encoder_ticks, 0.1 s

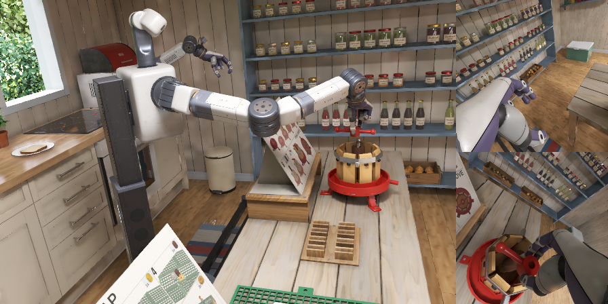R joints 67 56 -46 57 89 -76 -41, 647 -485 286, -1 0 -100, 83 56 -1, 28, tips 15 24 124, 24 67 126, 6 67 125, -10 42 56, -22 42 51. L joints 68 79 -42 120 77 -71 60, 520 315 443, 20 -37 -91, -97 -22 -12, 58, tips 14 -10 125, 24 -84 125, 6 -83 125, -10 -40 66, -21 -39 60. Torso joints 761. Base. Camera -342 -1540 744, 39 86 -34, 89 -44 -11
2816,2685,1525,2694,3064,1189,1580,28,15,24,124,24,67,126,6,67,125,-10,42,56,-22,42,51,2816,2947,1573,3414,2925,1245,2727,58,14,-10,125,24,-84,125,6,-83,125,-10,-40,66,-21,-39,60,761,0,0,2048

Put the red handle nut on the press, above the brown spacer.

2836,2641,1514,2666,3021,1217,1629,13,16,44,119,22,57,123,6,57,122,-10,42,56,-22,41,52,2817,2948,1573,3417,2926,1245,2728,59,15,-9,125,24,-84,125,6,-83,125,-10,-40,66,-21,-39,60,761,0,0,2048
